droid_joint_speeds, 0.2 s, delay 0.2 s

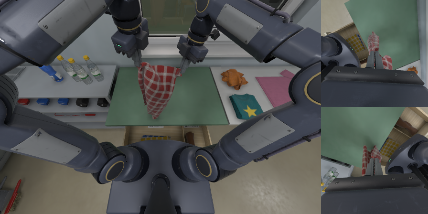R joints -15 17 13 79 -10 91 -93, 419 -97 1149, -6 20 -98, -86 -51 -5, 2. L joints -31 12 13 76 -24 100 -77, 378 83 1221, 14 2 -99, 88 -46 12, 2. Torso joints 484. Base. Head 0 60. Camera 39 0 1481, 50 0 -87, 0 -100 0

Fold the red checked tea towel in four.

[-0.23, -0.09, 0.01, -0.03, -0.31, 0.05, 0.43, 1.00, -0.01, -0.11, -0.07, 0.15, 0.02, -0.05, 0.62, 1.00, 0.000, 0.000, 0.000, 0.00, 0.00, 0.00]
